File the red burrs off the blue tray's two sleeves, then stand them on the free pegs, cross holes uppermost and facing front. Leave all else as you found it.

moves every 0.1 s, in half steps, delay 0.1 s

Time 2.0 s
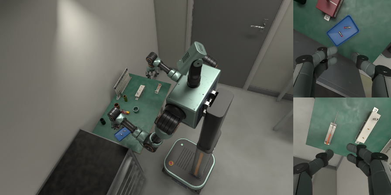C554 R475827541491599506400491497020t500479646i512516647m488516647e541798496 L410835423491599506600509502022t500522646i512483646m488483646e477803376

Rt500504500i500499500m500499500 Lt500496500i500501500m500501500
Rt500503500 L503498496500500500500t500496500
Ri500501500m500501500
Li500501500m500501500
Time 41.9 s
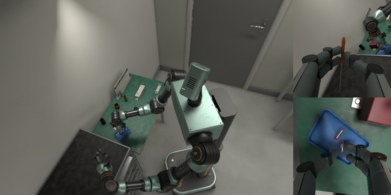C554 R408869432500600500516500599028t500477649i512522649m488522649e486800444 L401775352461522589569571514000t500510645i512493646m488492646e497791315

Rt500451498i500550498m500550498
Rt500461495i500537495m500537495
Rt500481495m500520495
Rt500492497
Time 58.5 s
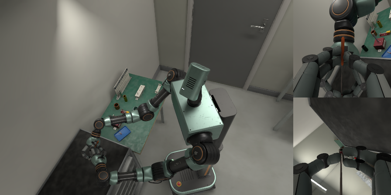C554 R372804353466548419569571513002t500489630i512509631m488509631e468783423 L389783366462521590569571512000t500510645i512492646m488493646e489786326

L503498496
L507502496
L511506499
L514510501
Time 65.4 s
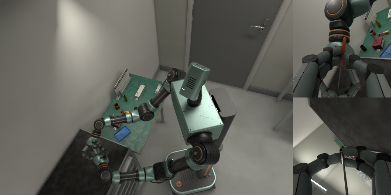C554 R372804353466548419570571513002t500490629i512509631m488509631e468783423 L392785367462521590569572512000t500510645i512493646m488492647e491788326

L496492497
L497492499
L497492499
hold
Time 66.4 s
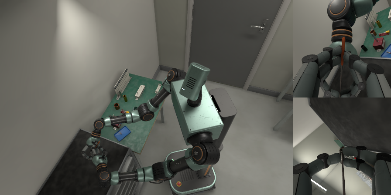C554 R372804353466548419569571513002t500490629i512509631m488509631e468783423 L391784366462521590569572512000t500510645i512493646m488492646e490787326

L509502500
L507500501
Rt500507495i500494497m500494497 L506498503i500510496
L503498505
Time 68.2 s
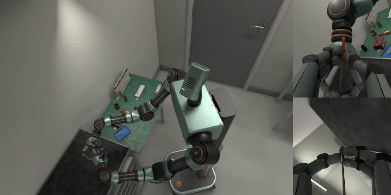C554 R372804353466548419569571513002t500490629i512509631m488509631e468783423 L391784367462521590569572512000t500510645i512493646m488492646e490787326

L510492502
L512490505
L513488507
L514484509
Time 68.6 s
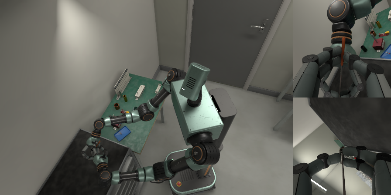C554 R372804353466548419569571513002t500490629i512509631m488509631e468783423 L392782367462521590569572512000t500510645i512493646m488492646e491788326

L515484510
L514486509
L513490507
L509492504
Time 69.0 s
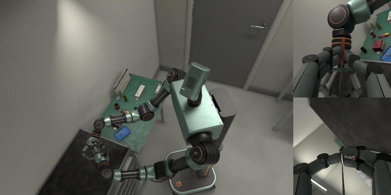C554 R372804353466548419570571513002t500490629i512509631m488509631e468783423 L394780369462521590569572512000t500510645i512493646m488492646e493789328

hold
L504496500
hold
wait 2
L508494485
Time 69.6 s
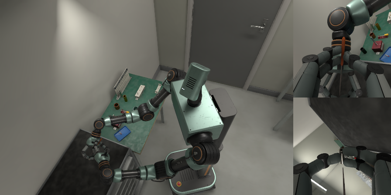C554 R372804353466548419570571513002t500490629i512509631m488509631e468783423 L395779369462521590569572512000t500510645i512493646m488492646e493790328

L514488466
L521482446502498499500
R504498503501500502500 L526480437
R503504523505500506500 L524482442499498498500
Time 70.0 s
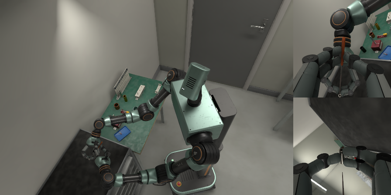C554 R372804353466548419569571513002t500490629i512509631m488509631e468783423 L398777361461521590569571513000t500510645i512493646m488492646e494790323

R503514548508500511500 L520486456
R504524577511500517500 L511490478
R508532597516500521500
R515538605521498523500
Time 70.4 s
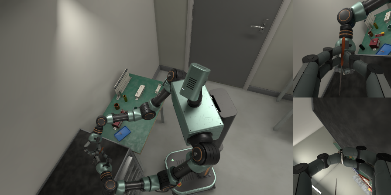C554 R372808365461550422562576518002t500490629i512509631m488509631e471787427 L401775353461522589569571513000t500510645i512493646m488492646e497791316

R521540604523498522500
R528542601525496521500
R535544597526494520500
R540544592527492517500t500506496i500493496
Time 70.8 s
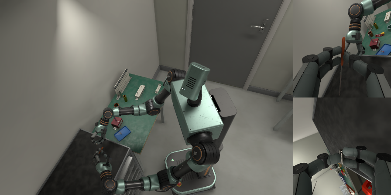C554 R376817386455556430549581532002t500490629i512509631m488509631e479795439 L400775353461522589569571513000t500510645i512493646m488492646e496791316

R544546592528492515500
R548548590529490512500
R554550589529488512500
R557548583530488509500
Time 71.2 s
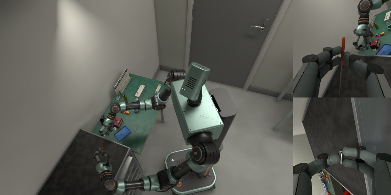C554 R385827405453564439538577551002t500490630i512509631m488509631e489801452 L400775353461522589569571513000t500510645i512493646m488492646e496791316

R562550583531486507500
R562546578530484505500 L504498500
R566548578530482505500
R568546573529482503500
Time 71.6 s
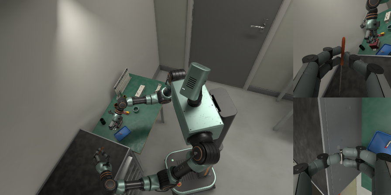C554 R399839425456575450526564572002t500489630i512509631m488509631e503802469 L401775353461522589569571513000t500510645i512493646m488492646e496791316

R570546574530482500500
R573546574529480499500
R574544572528480497500
R576542571527478495500
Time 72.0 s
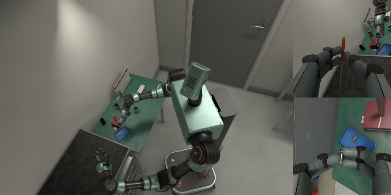C554 R413849441462584461515547587002t500489630i512509631m488509631e513799481 L401775353461522589569571513000t500510645i512493646m488492646e496791316

R577540568526478493500
R577538568527478490500
R580538571527478490500
R578534570524476490500
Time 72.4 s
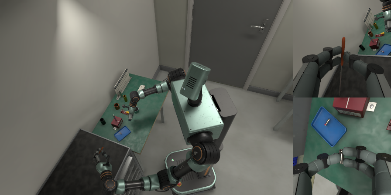C554 R429858456472592472503530595002t500489630i512509631m488509631e522793492 L401775353461522589569571513000t500510645i512493646m488492646e496791316

R581534573525476487500
R581530573524476485500
R581526573524476485500
R582524574524476485500
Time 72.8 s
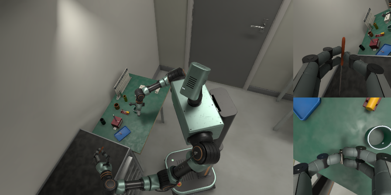C554 R444864469483597483490515598002t500489630i512509631m488509631e526787500 L401775353461522589569571513000t500510645i512493646m488492646e496791316

R578522572521476484500
R571524566518478484500
R561530560517482484500
R541538544511488490500
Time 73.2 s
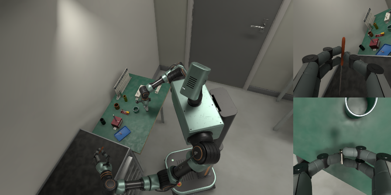C554 R460870486497600497473502596002t500489630i512509631m488509631e531778508 L401775353461522589569571513000t500510645i512493646m488492646e496791316

R525542525506492495500
R516544509
R508538498502498499500
R504526495
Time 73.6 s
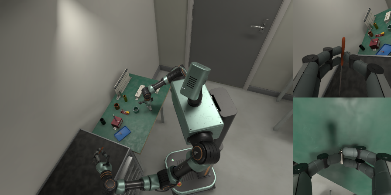C554 R464879490500600500469500595002t500489630i512509631m488509631e533783503 L401775353461522589569571513000t500510645i512493646m488492646e496791316

R503512496
R502502499
R500500500
R502500499
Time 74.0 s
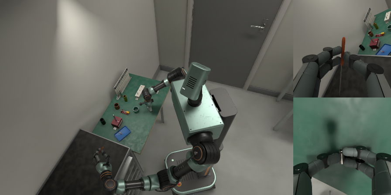C554 R464881490500600500469500595002t500489630i512509631m488509631e533785501 L401775353461522589569571513000t500510645i512493646m488492646e496791316

Rt500505497i500495497m500495497
Rt500502499i500498499m500498499
Rt500499500i500501500m500501500
Rt500498500i500502500m500503500
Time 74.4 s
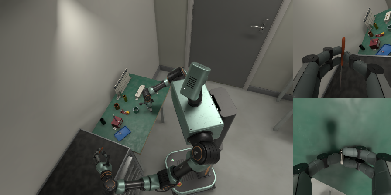C554 R464881489500600500469500595002t500489630i512509631m488509631e533785501 L401775353461522589569571513000t500510645i512493646m488492646e496791316

Rt500496500i500504500m500504500
Rt500495500i500505500m500505500
Ri500505500m500505500
Rm500503500
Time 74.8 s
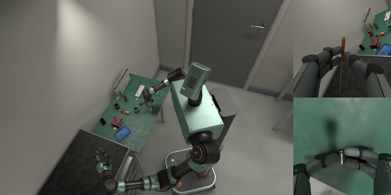C554 R464882489500600500469500595012t500484630i512513631m488514631e533785501 L401775353461522589569571513000t500510645i512493646m488492646e496791316

hold
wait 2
R502492499
R502482499
R502472499
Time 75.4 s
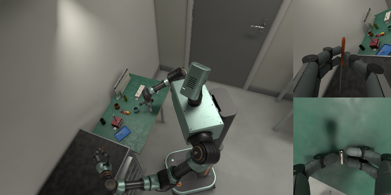C554 R464881489500600500469500595014t500484630i512515631m488515631e533784502 L401775353461522589569571513000t500510645i512493646m488492646e496791316

R502464499
R503458501
R503456501
R502472499
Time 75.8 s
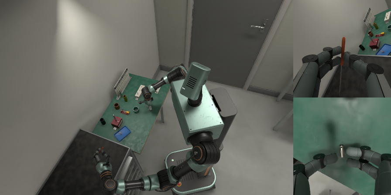C554 R464873490500600500469500595014t500484630i512515631m488515631e532777509 L401775353461522589569571513000t500510645i512493646m488492646e496791316

R501488497
hold
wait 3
L503498496
R501498497
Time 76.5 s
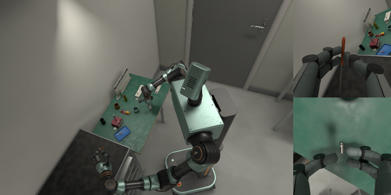C554 R464871489500600500469500595014t500484630i512515631m488515631e532776509 L401775353461522589569571513000t500510645i512493646m488492646e496791316

hold
L504498498
hold
R502498499500498500500
R502498499500482500500
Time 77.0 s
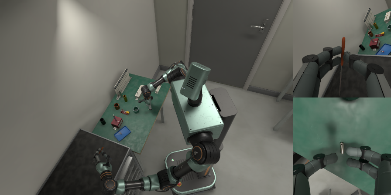C554 R464871489500600500469500595014t500484630i512515631m488515631e532776509 L401775353461522589569571513000t500510645i512493646m488492646e496791315

R502498499500462500500
R502498499500436500500
R504498498501418502500
R504498498501410502500
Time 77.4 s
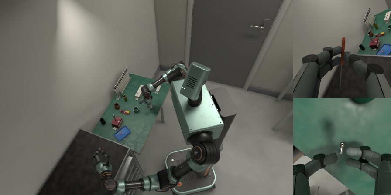C554 R464871489500600500440500580014t500484630i512515631m488515631e532777509 L401775353461522589569571513000t500510645i512493646m488492646e496791315

R503498501500406500500
R502498499500406500500
R502498499500408500500
R502498499500408500500
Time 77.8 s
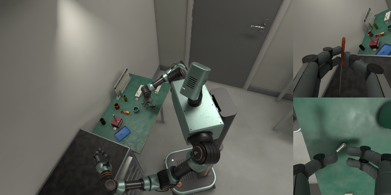C554 R464871489500600500403500526014t500484630i512515631m488515631e532776509 L401775353461522589569571513000t500510645i512493646m488492646e496791315

R502496499500408500500
R502496499500406500500
R504498498500410500500
R502498499500426500500
